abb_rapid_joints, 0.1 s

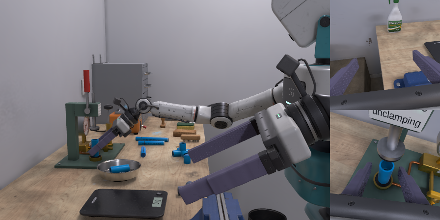R joints 62 29 -35 49 -126 50 -11, 793 -339 54, 75 16 -64, 21 -98 0, 62. L joints -18 50 63 137 -102 81 13, 407 427 237, 87 -12 -47, -7 -99 11, 128. Torso joints 356. Camera 409 953 418, 8 -98 -16, -100 -8 0
T_ROB_R: MoveAbsJ [61.7,29.3,-35.3,48.7,-126.2,50.3,-11.1], vmax, fine, tool0;
T_ROB_R: g_MoveTo 62.2;
T_ROB_L: MoveAbsJ [-18.1,50.0,63.3,137.3,-101.7,81.3,12.7], vmax, fine, tool0;
T_ROB_L: g_MoveTo 128.0;
Set_torso [356.3];

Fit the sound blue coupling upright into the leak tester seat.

T_ROB_R: MoveAbsJ [60.4,31.4,-35.2,53.3,-126.5,52.0,-8.8], vmax, fine, tool0;
T_ROB_L: MoveAbsJ [-18.1,49.9,63.4,137.4,-101.7,81.3,12.7], vmax, fine, tool0;
